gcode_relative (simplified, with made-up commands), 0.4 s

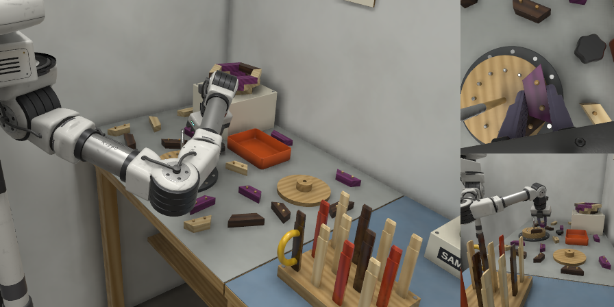R 684 5 945, 2 43 -90, 100 0 3, 25. Base. Camera -29 -1026 1587, 55 69 -47, 80 -60 5

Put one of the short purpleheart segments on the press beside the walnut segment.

G91 G1 X-5.7 Y-0.3 Z-14.0 A-0.2 B-1.2 C0.3 S0.4
